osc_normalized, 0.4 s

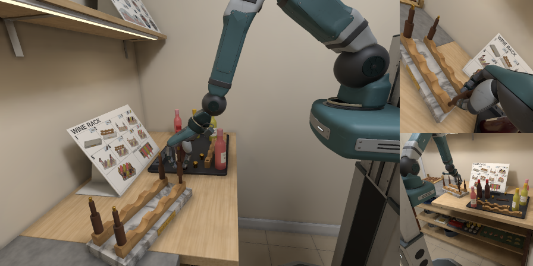R 556 99 137, 3 1 -100, 99 16 3, 14, tips 15 33 124, 21 62 125, 3 62 125. Base. Camera 306 652 462, 28 -90 -34, -96 -28 -4

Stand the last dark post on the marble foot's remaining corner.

[0.004, 0.002, -0.119, -0.004, 0.006, 0.000, 1.00, 0.000, 0.000, 0.000, 0.000, 0.000, 0.000, 0.000, 0.000, 0.000, 0.000, 0.000, 0.000]
